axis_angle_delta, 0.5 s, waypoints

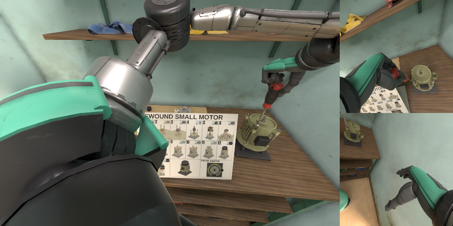R 260 -377 480, 0 0 -100, 99 14 0, 96, tips 15 -12 123, 21 106 124, 4 106 125, -13 107 122, -28 104 102. L 543 182 389, 24 -3 -97, -42 -90 -8, 14, tips 15 -27 124, 15 -67 125, 7 -45 63, -10 -43 56, -22 -42 51. Base. Head 57 39. Camera 51 70 586, 42 65 -63, 84 -55 -1

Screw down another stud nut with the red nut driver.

right position: -0.1 0.1 0.1; rotation: -0.85 -0.52 -0.11 0.1
left position: -0.1 0.0 -0.3; rotation: 0.16 0.00 -0.99 61.2; gripper: 0.0; thumb: 0.4 -3.7 -1.6; index: 0.7 3.7 -1.7; middle: 0.0 0.0 0.0; ring: 0.0 0.0 0.0; little: 0.0 0.0 0.0
base: 0.0 0.0 0.0
head: -0.1 0.0
